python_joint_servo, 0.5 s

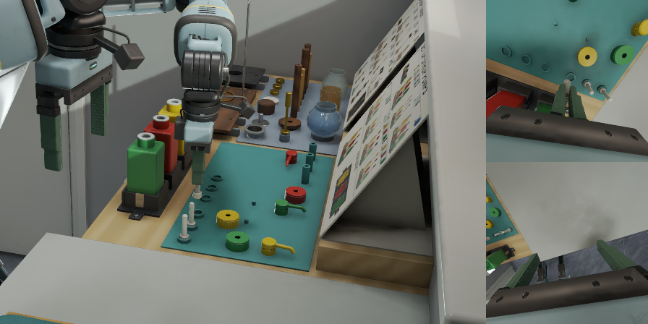R joints 139 53 -86 109 -70 106 -121, 444 -264 308, 0 0 -100, 0 -100 0, 110. L joints 125 35 -108 109 92 -75 89, 468 141 80, 0 0 -100, 26 -96 0, 8. Torso joints 405. Base. Camera 887 -1062 717, -24 87 -43, 95 30 6
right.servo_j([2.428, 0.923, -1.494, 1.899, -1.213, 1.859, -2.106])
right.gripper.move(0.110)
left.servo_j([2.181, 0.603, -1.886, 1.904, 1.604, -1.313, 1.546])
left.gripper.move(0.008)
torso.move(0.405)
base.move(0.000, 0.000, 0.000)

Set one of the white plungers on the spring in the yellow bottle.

right.servo_j([2.423, 0.924, -1.497, 1.901, -1.216, 1.855, -2.106])
left.servo_j([2.353, 0.920, -1.822, 2.162, 1.735, -1.470, 1.406])
left.gripper.move(0.000)
torso.move(0.407)
